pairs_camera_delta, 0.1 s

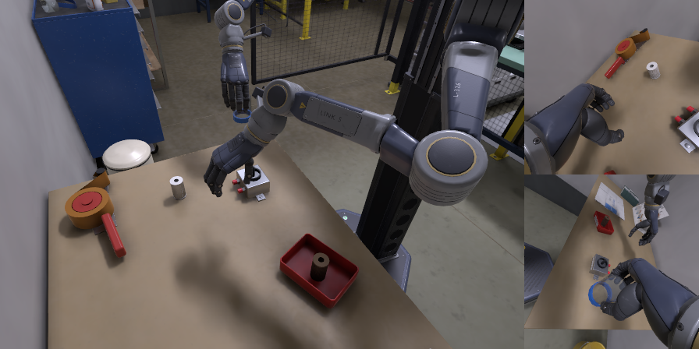R -60 -215 973, 0 74 67, 15 67 -73, 48, tips 14 18 124, 22 81 126, 3 80 125, -12 73 122, -27 75 109. L -70 16 757, 0 74 67, 97 -17 19, 52, tips 15 -13 125, 21 -80 125, 4 -81 125, -12 -81 122, -28 -83 109. Base. Camera 1471, 1 -74 -67

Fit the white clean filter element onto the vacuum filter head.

R: position x=+0 y=+0 z=+0 rotation rx=-0.1 ry=+0.0 rz=+0.0 grip=-15 thumb thumb_x=+5 thumb_y=+40 thumb_z=-14 index index_x=-2 index_y=-26 index_z=-5 middle middle_x=+1 middle_y=-15 middle_z=-3 ring ring_x=+0 ring_y=+0 ring_z=+0 little little_x=+0 little_y=+0 little_z=+0 | L: position x=-45 y=-21 z=+22 rotation rx=+0.0 ry=+3.4 rz=+3.7 grip=+3 thumb thumb_x=+0 thumb_y=+2 thumb_z=+0 index index_x=+0 index_y=-2 index_z=+0 middle middle_x=+0 middle_y=-2 middle_z=+0 ring ring_x=+0 ring_y=+0 ring_z=+0 little little_x=+0 little_y=-1 little_z=+0 | base forward=+0 left=+0 turn_left=+0.0
